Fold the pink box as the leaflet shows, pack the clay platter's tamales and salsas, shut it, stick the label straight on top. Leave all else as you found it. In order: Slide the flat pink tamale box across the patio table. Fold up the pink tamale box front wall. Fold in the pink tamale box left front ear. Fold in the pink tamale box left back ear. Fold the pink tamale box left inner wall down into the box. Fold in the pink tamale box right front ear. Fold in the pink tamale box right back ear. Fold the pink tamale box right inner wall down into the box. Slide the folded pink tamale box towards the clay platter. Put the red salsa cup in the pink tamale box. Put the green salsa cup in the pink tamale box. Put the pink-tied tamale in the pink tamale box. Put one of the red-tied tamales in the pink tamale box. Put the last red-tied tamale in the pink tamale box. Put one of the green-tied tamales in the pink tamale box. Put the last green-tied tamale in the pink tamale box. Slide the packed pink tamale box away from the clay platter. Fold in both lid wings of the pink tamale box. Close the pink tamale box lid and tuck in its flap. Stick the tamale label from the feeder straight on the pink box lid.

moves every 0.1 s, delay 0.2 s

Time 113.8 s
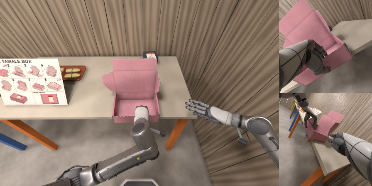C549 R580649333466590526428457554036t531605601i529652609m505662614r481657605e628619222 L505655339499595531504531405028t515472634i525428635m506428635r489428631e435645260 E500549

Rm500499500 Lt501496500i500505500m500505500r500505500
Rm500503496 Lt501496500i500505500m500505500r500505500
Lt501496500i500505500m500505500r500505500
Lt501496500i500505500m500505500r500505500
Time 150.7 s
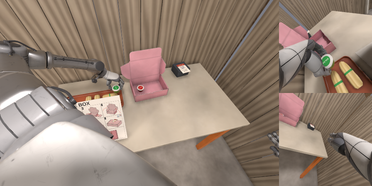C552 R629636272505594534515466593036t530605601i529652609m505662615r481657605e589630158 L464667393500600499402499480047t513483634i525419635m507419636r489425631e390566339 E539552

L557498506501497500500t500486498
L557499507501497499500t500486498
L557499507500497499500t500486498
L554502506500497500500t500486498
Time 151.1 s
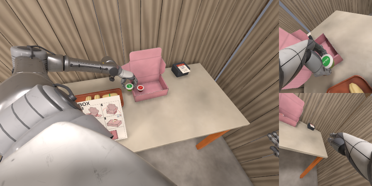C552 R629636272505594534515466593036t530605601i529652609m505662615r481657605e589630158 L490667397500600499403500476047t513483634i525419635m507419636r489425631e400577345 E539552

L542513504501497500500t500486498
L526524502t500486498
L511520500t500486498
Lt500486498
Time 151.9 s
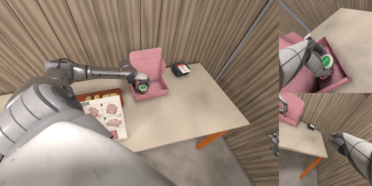C552 R629636271505594534515466593036t530605601i529652609m505662615r481657605e589630158 L506674399500600499404500473047t513483634i525419635m507419636r489424631e414592348 E539552

L498522499t500486498
L498528499t500486498
L499528499t500486498e512513498
L499523499t500486498e511510499
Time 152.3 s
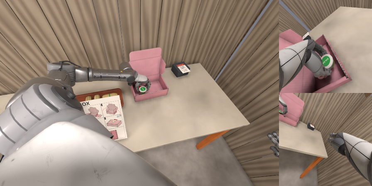C552 R629636271505594534515466593036t530605601i529652609m505662615r481657605e589630158 L505682399500600499404500473047t513483634i525419635m507419636r489425631e416596347 E539552

L499517499t500486498
L499513498t500486498
L500511498t500489499i499506499m500504499
L500506499t500496500i500502500m500502500
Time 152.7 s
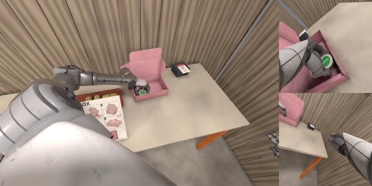C552 R629636271505594534515466593036t530605601i529652609m505662615r481657605e589630158 L505691399500600499404500473047t513483634i525419635m507419636r489424631e419600347 E539552

L500502499t500501500i500499500m500499500
Lr500499500
Li500499500m500499500r500498500
Lt500500499i500499500m500499500
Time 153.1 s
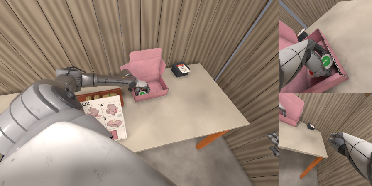C552 R629636271505594534515466593036t530605601i529652609m505662615r481657605e589630158 L505693399500600499404500473051t513485634i525417635m507417636r489424631e420601346 E539552

Lt500502500i500497500m500497500r500496500
Lt499506500i500492500m500491500r500491500
Lt499507500r500487500
Lt499503500i499495500r500489500
hold
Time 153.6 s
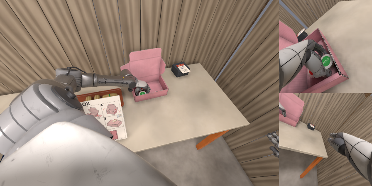C552 R629636271505594534515466593036t530605601i529652609m505662615r481657605e589630158 L505693399500600499404500473061t512488634i526411636m507411636r489417631e420601346 E539552

Lt500499500
hold
hold
L500487499
L500474499
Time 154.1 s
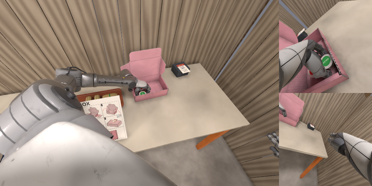C552 R629636271505594534515466593036t530605601i529652609m505662615r481657605e589630158 L505693399500600499404500473065t512490634i525408636m507408636r489408631e420601346 E539552

L500460500
L497452499t500499500i500501500m499501499r500501500
L488451499
L475458499t500498501m500502500r500502500
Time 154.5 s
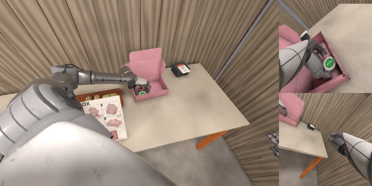C552 R629636271505594534515466593036t530605601i529652609m505662615r481657605e589630158 L505681399500600500404500473065t512490634i525408636m507408636r489408631e414593348 E539552

L460474499t500497500i500501500m500501500
L449489499t500492500i500503500m500502500r500503500
L444498499499501500500t500498500m500502500r500502500
L443500499t500498500r500502500
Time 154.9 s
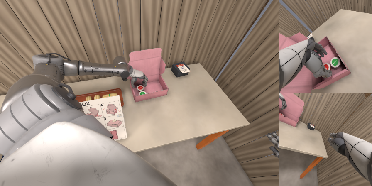C552 R629636271505594534515466593036t531605601i529652609m505662615r481657605e588630158 L493667399500600500404500473061t512487634i525410636m506410635r489410631e402580346 E539552

L444500497t500494500i500505500m500504500
L444501494t500499500i500502500m500502500r500502500
L445502491t500497500i500502500
L445504488t500503500
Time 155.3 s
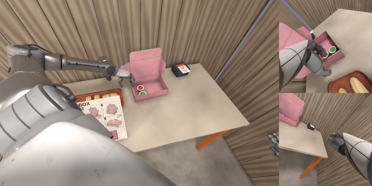C552 R629636271505594534515466593036t530605601i529652609m505662615r481657605e589630158 L470667398500600500404500473052t513482634i525414636m506413635r489412631e392568341 E539552

L446505484500501501500
L447506482
L448507480
L449507479i500499500e483496479
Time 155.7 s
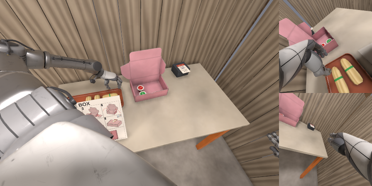C552 R629636272505594534515466593036t530605601i529652609m505662615r481657605e589630158 L448669393500600500403500474053t513483634i525415636m506414635r489414631e384562333 E539552

L449507478499501500500e484498479
L449508478
L448508478
L448508479
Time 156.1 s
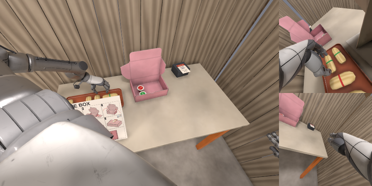C552 R629636272505594534515466593036t530605601i529652609m505662615r481657605e589630158 L427672385500600500403500475054t513484634i525414636m506414635r489414631e376561323 E539552

L448508478
L453508479e490507480
L470504486e495503490
L489501495e499502498
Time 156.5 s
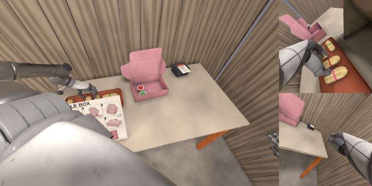C552 R629636272505594534515466593036t530605601i529652609m505662615r481657605e590630159 L403676375501600500403501475054t513484634i525414636m506414635r489414631e371564313 E539552

hold
hold
hold
L500499498
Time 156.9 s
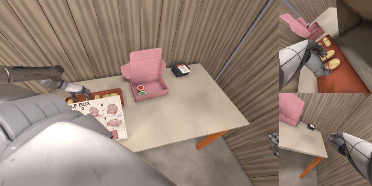C552 R629636272505594534515466593036t530605601i529652609m505662615r481657605e589630159 L400677374500600499403500475054t513484634i525414636m506414635r489414631e370564312 E539552

L500499497
hold
hold
hold
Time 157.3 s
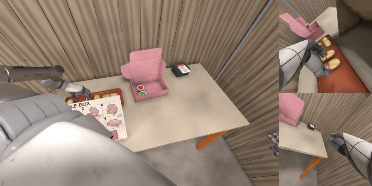C552 R629636272505594534515466593036t531605601i529652609m505662615r481657605e589630159 L400677374500600499403500475054t513484634i525414636m506414635r489414631e370564312 E539552

L499510509
L498522518500499500500
L498528516
L499528509
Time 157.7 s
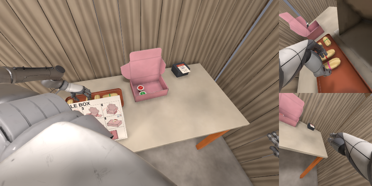C552 R629636272505594534515466593036t530605601i529652609m505662615r481657605e589630159 L400681378500600499403500475054t513484634i525414636m506414635r489414631e372571314 E539552

L500525502501499501500
L501521499
L500517498
L500513498
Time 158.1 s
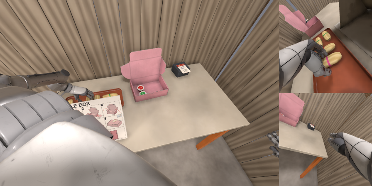C552 R629636272505594534515466593036t530605601i529652609m505662615r481657605e589630158 L400692380500600499404500474054t513484634i525414636m506414635r489414631e377582314 E539552

L500508499e504506503
L500502499
L500499499
Lt500498500i500502500m500502500r500502500
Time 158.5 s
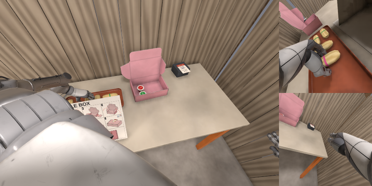C552 R629636272505594534515466593036t530605601i529652609m505662615r481657605e589630159 L400696380500600500404500473054t513484634i525414636m506414635r489414631e378586315 E539552

Lt501495500i500506500m500505500r500505500
Lt501492500i500509500m500508500r500508500
Lt502490500i500511500m500510500r500510500
Lt501494500r500507500
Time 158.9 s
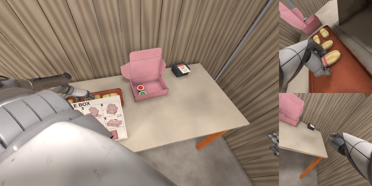C552 R629636272505594534515466593036t530605601i529652609m505662615r481657605e589630159 L400696380500600500404500473045t514480634i525418636m506418635r489418631e378586315 E539552

Lt500496499i500502499m500499499r500501500
Lt501489498i500503499m500499499r500501500
Lt501484497i500505499m500500499
L500498499t501486497m500503499
L500493499t501485497i499509498m500505499r500503499
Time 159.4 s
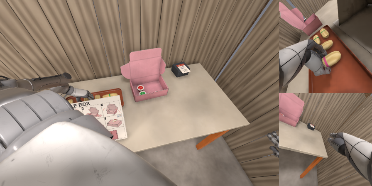C552 R629636272505594534515466593036t530605601i529652609m505662615r481657605e589630159 L400696380500600500404500473040t514478634i525421635m507421635r489422632e378586315 E539552

L500485499t501486497
L500473499t501486497
L501464499t501486497
L501460499t501485497e489463500
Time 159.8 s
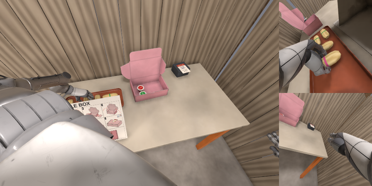C552 R629636272505594534515466593036t531605601i529652609m505662615r481657605e589630158 L400693380500600500404500473039t514477634i525422635m507421635r489422631e376580314 E539552

L501462499t501485497e492465502
L500476499t501485497e496480502
L500490499t501485497e499493501
Lt501485497e500501500
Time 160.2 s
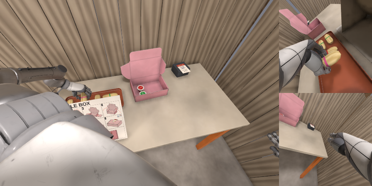C552 R629636272505594534515466593036t530605601i529652609m505662615r481657605e589630159 L400678380499600500404499473039t514477634i525422635m507422635r489422631e372567314 E539552

Lt501485497
L504498500t501485497
L522495505t501485497
L542492511t501485497e509491519
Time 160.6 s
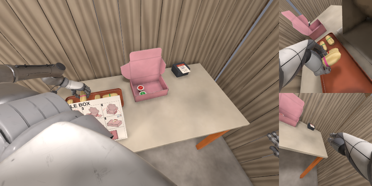C552 R629636272505594534515466593036t530605601i529652609m505662615r481657605e589630158 L400677380500600500404500473039t514477634i525422635m507422635r489422631e372567314 E539552

L553490515500500500500t501485497e512489523
L555489515t501485497e514491525
L554489515t501485497e515494524
L553489514t501485497e516494524
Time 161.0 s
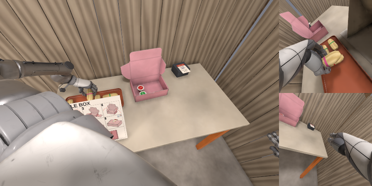C552 R629636272505594534515466593036t530605601i529652609m505662615r481657605e589630159 L417675385500600499404499473039t514477634i525422635m507422635r489422631e377563323 E539552

L554489514t501485497
L554489514t501485497
L555489515t501485497
L555491514t501485497
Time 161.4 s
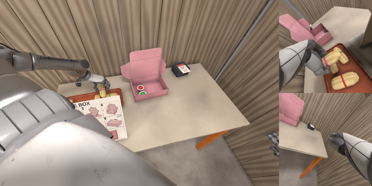C552 R629636272505594534515466593036t530605601i529652609m505662615r481657605e589630158 L439670392499600499404499473039t514477634i525422635m507422635r489422631e384562333 E539552

L555493514t501485497
L555493514t500485497
L555495513t500485497
L555496513t500485497
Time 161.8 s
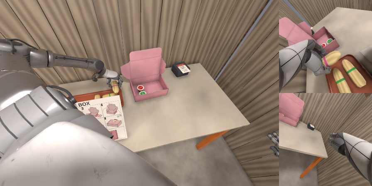C552 R629636272505594534515466593036t530605601i529652609m505662615r481657605e589630158 L461668399499600499404499473039t514477634i525422635m507422635r489422631e392567341 E539552

L555497514t500485497e531523518
L555498514t500485497e534523518
L555498514t500485497e537524517
L555499513t500485497e539523516
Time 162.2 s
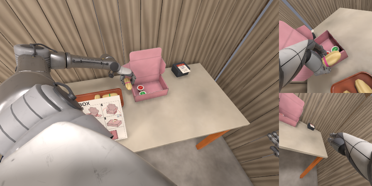C552 R629636272505594534515466593036t530605601i529652609m505662615r481657605e589630158 L484667405500600499404499473039t514477634i525422635m507422635r489422631e405577349 E539552

L554498513501499499500t500485497
L552502512t500485497
L540513509t500485497
L525523506501500500500t500485497
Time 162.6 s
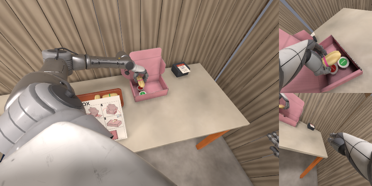C552 R629636271505594534515466593036t530605601i529652609m505662615r481657605e589630158 L509668412500600499404500473039t514477634i525422635m507422635r489422631e421586355 E539552

L510519502t500485497
Lt500485497
L498500499t500485497
Lt500485497i500507499m500503500
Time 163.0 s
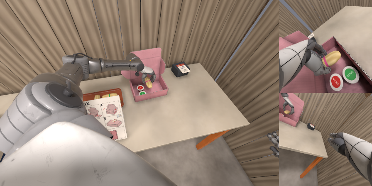C552 R628636271505594534515466593036t530605601i529652609m505662615r481657605e588630158 L516674414500600499404500473039t514477634i525422635m507422635r489422631e429591356 E539552

L499501499t500485497
L499513499t500485497
L499526499t500485497i499508499m500504499
L499533498t500485497
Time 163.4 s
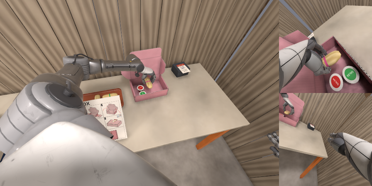C552 R629636271505594534515466593036t530605601i529652609m505662615r481657605e589630158 L516677414500600499404500473039t514477634i525422635m507421635r489422631e430593356 E539552

L498531499t500485497
L498527499t500485497
L499523499t500485497
L498522498t501487498i499509498r500502500
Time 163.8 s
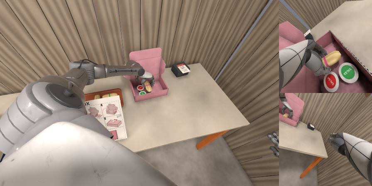C552 R629636271505594534515466593036t530605601i529652609m505662615r481657605e588630158 L515689414500600499404500473039t514477634i525422636m507421635r489422631e436599354 E539552

L499517499t501490498i500507498m500504499
L500507500t500496500i500502500m500501500r500501500
Lt500499499i500499500m500499500r500499500
Lt500499499i500498500m500498500
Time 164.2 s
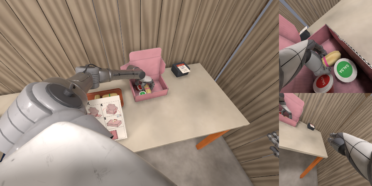C552 R629636271505594534515466593036t530605601i529652609m505662615r481657605e588630158 L515696414500600499404500473039t514477634i525422635m507422635r489422632e439603352 E539552

Lt500500499i500498500m500498500r500498500
Li500498500m500498500r500498500
Lt500502500i500496500m500496500r500497500
Lt500502500i500495500m500496500r500497500
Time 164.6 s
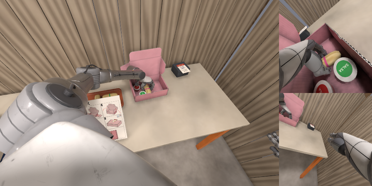C552 R629636271505594534515466593036t530605601i529652609m505662615r481657605e589630158 L515696414500600499404500473043t514479633i525420636m507420635r489420632e440603353 E539552

Lm500496500
hold
hold
Lm500499501
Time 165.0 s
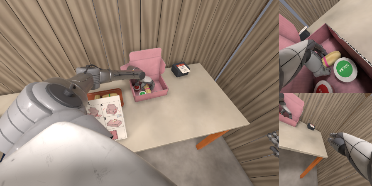C552 R629636271505594534515466593036t530605601i529652609m505662615r481657605e588630158 L515696414500600499404500473049t514481633i525415636m507415636r489417632e440603352 E539552

Li500501500
hold
L499499500
Lm500499500
Lm499500500
L500500499m500501500
hold
L500493499
L499482499
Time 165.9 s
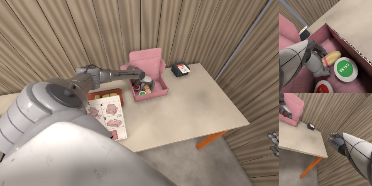C552 R629636271505594534515466593036t530605601i529652609m505662615r481657605e588630158 L515696414500600500404500473049t514481633i525416636m507415636r489417632e440603353 E539552

L499467499m500501500
L499454499t500500501e480474510
L496446498
L491445497t500501501i500501500
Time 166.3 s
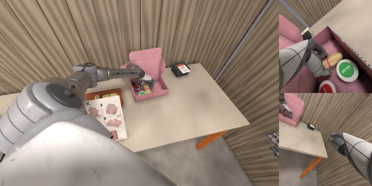C552 R628636271505594534515466593036t530605601i529652609m505662615r481657605e588630158 L515687414500600500404500473048t514481633i525416636m507416636r489417632e433597354 E539552

L477457492t500501500i500501500r500499500
L461474488499501500500i499500500
L448490485t500501500i500499500m500499500r500499500
L444497484499502500500
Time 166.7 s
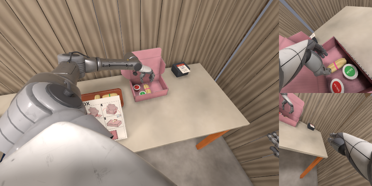C552 R628636271505594534515466593036t530605601i529652609m505662615r481657605e588630158 L509668413500600500404500473049t513482634i525417636m507417636r489416632e419585355 E539552

L444500483t500501500r500499500
L444500483t500501500
L444500483499501500500t500501500i500499500m500499500r500499500
L444500483t500501500
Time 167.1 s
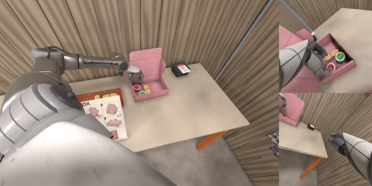C552 R629636271505594534515466593036t530605601i529652609m505662615r481657605e589630158 L487667406500600500403500475050t513482634i525416636m507416636r489415632e403576348 E539552

L444501483500501500500i500499500r500499500
L444502482
L445502482499501500500e479482483
L446503481e481484483
